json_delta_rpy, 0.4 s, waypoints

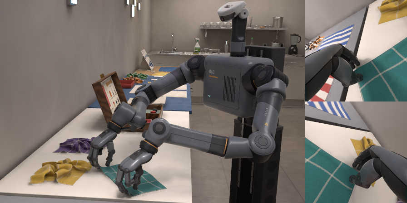R 658 -80 876, 1 2 -100, 100 1 1, 26, tips 17 26 123, 25 68 124, 6 68 124, -13 40 66. L 659 153 877, 0 -1 -100, -100 0 0, 25, tips 17 -26 123, 25 -67 124, 6 -68 124, -13 -40 66. Base. Camera 1170 1134 1415, -51 -83 -21, -86 52 1

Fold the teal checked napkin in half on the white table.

{"right": {"position": {"x": 0.9, "y": 0.0, "z": 14.9}, "rotation": {"roll": 0.1, "pitch": 0.3, "yaw": -0.1}, "grip": 0.31, "thumb": {"thumb_x": 0.0, "thumb_y": -2.6, "thumb_z": -0.1}, "index": {"index_x": 0.0, "index_y": 2.1, "index_z": 0.3}, "middle": {"middle_x": 0.0, "middle_y": 2.2, "middle_z": 0.0}, "ring": {"ring_x": -0.1, "ring_y": 0.1, "ring_z": 0.4}}, "left": {"position": {"x": 1.3, "y": -0.2, "z": 14.8}, "grip": 0.31, "thumb": {"thumb_x": 0.0, "thumb_y": 3.0, "thumb_z": 0.1}, "index": {"index_x": 0.0, "index_y": -2.2, "index_z": 0.0}, "middle": {"middle_x": 0.0, "middle_y": -2.1, "middle_z": 0.0}, "ring": {"ring_x": -0.3, "ring_y": 0.0, "ring_z": 0.4}}}
